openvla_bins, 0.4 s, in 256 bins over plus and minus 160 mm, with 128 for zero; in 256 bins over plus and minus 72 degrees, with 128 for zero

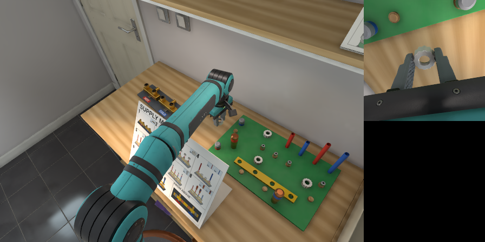R 166 -2 943, 13 62 78, -73 59 -34, 33. Base. Camera 833, -13 -61 -78

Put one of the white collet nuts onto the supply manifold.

94 112 140 121 96 88 53 128 128 128
